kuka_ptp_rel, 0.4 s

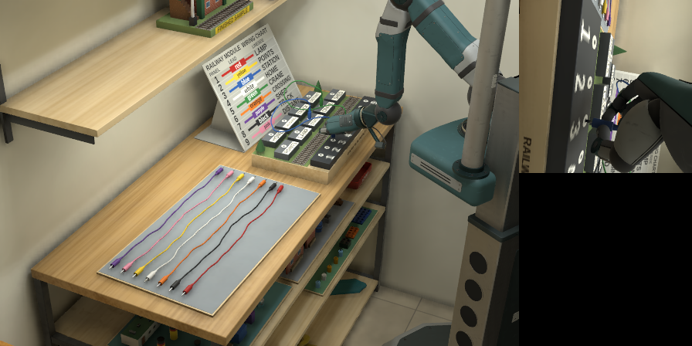R joints -20 43 139 -64 -59, 512 145 908, 70 -29 -66, 44 89 8, 0, tips 17 35 106, 19 56 108, 7 45 63. Torso joints 697. Base. Camera -1200 1541 2102, 71 -47 -52, -55 -84 0

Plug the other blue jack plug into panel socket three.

PTP_REL {A1 0.41, A2 -0.95, A3 -1.12, A4 5.86, A5 4.54}
GRIP(0.0)
SET_middle({middle_x 0.0, middle_y 0.0, middle_z -1.1})
